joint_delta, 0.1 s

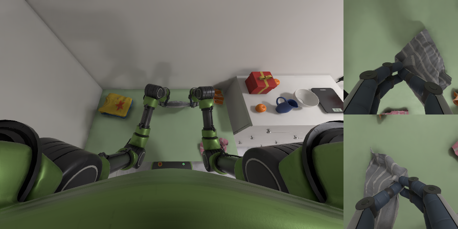R joints -7 3 113 10 -77 166, 528 -150 960, 0 0 -100, -92 -38 0, 0, tips 0 -7 145, 12 5 147, -12 4 146. L joints -18 6 111 13 -79 162, 522 50 971, 1 0 -100, 79 -62 1, 0, tips 0 3 145, 12 -5 147, -12 -1 146. Torso joints 699. Base. Head 0 64. Camera 98 -1 1683, 43 0 -90, 0 -100 0

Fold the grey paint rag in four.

R483355539495602498500t500520490i500483492m500486493 L457354541489605505500t500481489i500515493m500513493 B499500500
